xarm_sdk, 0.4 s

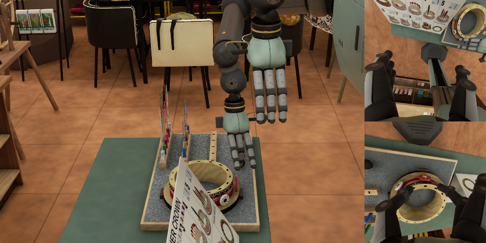R 403 -94 930, -2 21 -98, -10 97 21, 50, tips 0 -35 145, 23 101 131, 0 33 146, -23 101 131. L 387 215 1258, 0 0 -100, 0 -100 0, 126, tips 0 76 145, 23 -74 147, 0 -74 147, -23 -74 147. Base. Camera 589 1218 1727, -2 -89 -45, -100 5 -5
right.set_servo_cartesian([402.8, -94.4, 930.1, 167.7, 0.4, -174.2])
right.set_gripper_position(338)
right.move_thumb(0.0, -34.7, 144.7)
right.move_index(23.0, 100.7, 130.9)
right.move_middle(0.0, 33.1, 146.1)
right.move_ring(-23.0, 100.7, 130.9)
left.set_servo_cartesian([387.2, 215.0, 1257.9, 179.9, 0.1, 0.1])
left.set_gripper_position(850)
left.move_thumb(0.0, 75.7, 144.9)
left.move_index(23.0, -74.0, 146.6)
left.move_middle(0.0, -74.0, 146.6)
left.move_ring(-23.0, -74.0, 146.6)
base.move(0.0, 0.0, 0.0)

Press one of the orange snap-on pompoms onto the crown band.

right.set_servo_cartesian([385.2, -144.6, 943.0, 170.2, -0.1, -157.3])
right.set_gripper_position(341)
right.move_thumb(0.0, -35.1, 144.7)
right.move_index(23.0, 102.7, 128.9)
right.move_middle(0.0, 33.4, 146.0)
right.move_ring(-23.0, 102.7, 128.9)
left.set_servo_cartesian([386.9, 214.2, 1258.1, 180.0, 0.1, 0.1])
base.move(0.0, -0.1, 0.0)
